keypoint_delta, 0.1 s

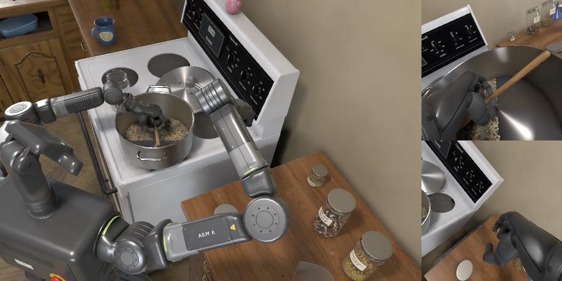R 106 772 721, 0 100 0, 71 0 71, 17, tips 17 24 107, 17 70 108, 6 44 74, -10 40 66, -22 39 60. L -145 1030 929, 26 94 -24, -94 19 -28, 1, tips 19 -34 106, 19 -55 108, 6 -45 63, -10 -43 56, -22 -42 50. Camera 1112, 4 76 65, 100 -6 0

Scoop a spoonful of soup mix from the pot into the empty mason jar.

R500500502503500503497500496t500500500i500501500m500500500r500500500l500500500 L501481489500505520492506517t500492497i501509495m500500500r500501500l500500500
